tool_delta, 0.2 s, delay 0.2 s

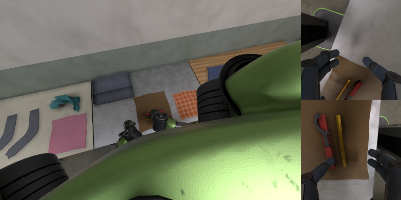R 34 784 161, 0 100 0, 27 0 -96, 71, tips 0 -44 146, 12 45 147, -12 44 147. L -133 783 89, -1 100 1, -58 -1 82, 50, tips 0 34 145, 12 -33 147, -12 -33 147. Base. Head -24 67. Camera 861, 0 92 38, 100 0 0

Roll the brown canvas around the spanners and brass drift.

R500500500500500500481t500510500i500489500m500489500 L501491501501500500501t500500500i500500500m500500500 B500500500 E501499
